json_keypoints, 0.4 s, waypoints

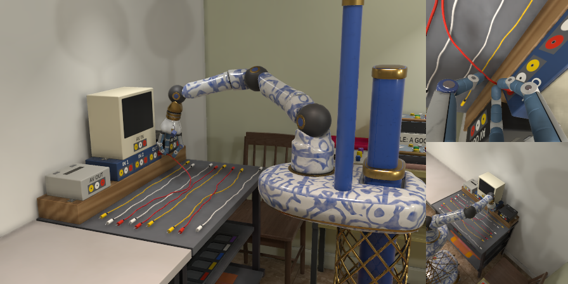R 688 -126 106, 24 1 -97, 97 7 24, 17, tips 0 -34 147, 10 3 144, -5 1 144. Base. Camera -201 1466 608, 38 -89 -25, -92 -39 -2
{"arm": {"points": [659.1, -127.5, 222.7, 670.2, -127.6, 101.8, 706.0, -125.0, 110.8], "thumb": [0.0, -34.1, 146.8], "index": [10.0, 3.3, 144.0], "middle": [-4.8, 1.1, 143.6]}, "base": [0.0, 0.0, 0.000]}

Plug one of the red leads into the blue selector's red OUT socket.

{"arm": {"points": [659.8, -126.6, 223.3, 675.6, -126.3, 103.9, 697.0, -124.7, 108.7], "thumb": [0.0, -34.9, 147.3], "index": [3.6, 3.4, 140.9], "middle": [0.6, 0.9, 140.9]}, "base": [-0.2, 0.0, 0.000]}
